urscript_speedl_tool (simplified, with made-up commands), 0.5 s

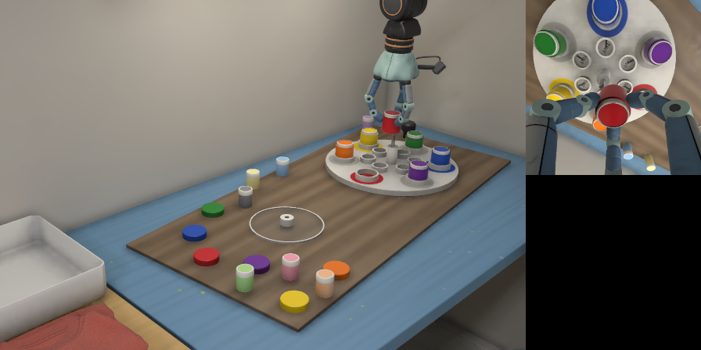R 291 487 1413, 0 100 1, -57 0 -82, 35, tips 0 -26 145, 22 13 145, -21 12 145. Base. Camera 628, 1 41 91, 100 -1 0

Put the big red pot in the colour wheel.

speedl(in_tool([-0.010, 0.160, 0.094, 0.00, 0.00, 0.03]), a=5)
rq_move(219)
set_thumb([0.000, 0.000, 0.000])
set_index([0.000, 0.000, 0.000])
set_middle([0.000, 0.000, 0.000])
set_base([0.000, 0.000, 0.000])
